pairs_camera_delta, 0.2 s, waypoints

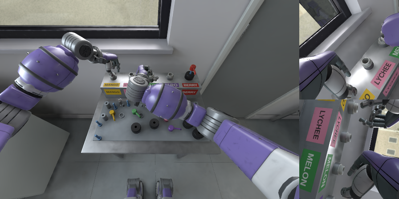R 18 -129 556, 69 -18 70, -62 -65 44, 21, tips 15 21 124, 15 71 125, 7 43 74, -10 40 66. L -184 -145 566, 2 56 83, -39 77 -51, 18, tips 15 -23 124, 15 -70 126, 6 -44 74, -10 -40 66. Base. Head 0 55. Camera 546, 0 -57 -82

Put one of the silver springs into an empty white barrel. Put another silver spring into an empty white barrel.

R: position x=+70 y=+49 z=-23 rotation rx=-16.1 ry=-16.5 rz=+15.6 grip=-6 thumb thumb_x=-1 thumb_y=+2 thumb_z=+0 index index_x=+0 index_y=-1 index_z=+0 middle middle_x=+0 middle_y=+0 middle_z=+0 ring ring_x=+0 ring_y=+0 ring_z=-1 | L: position x=+70 y=+55 z=-19 rotation rx=+0.6 ry=+4.5 rz=+6.6 grip=-1 thumb thumb_x=+0 thumb_y=+0 thumb_z=+0 index index_x=+0 index_y=+0 index_z=+0 middle middle_x=+0 middle_y=+0 middle_z=+0 ring ring_x=+0 ring_y=+0 ring_z=+0 | base forward=+0 left=+0 turn_left=+0.0 | head pan=-1.0 tilt=-0.3
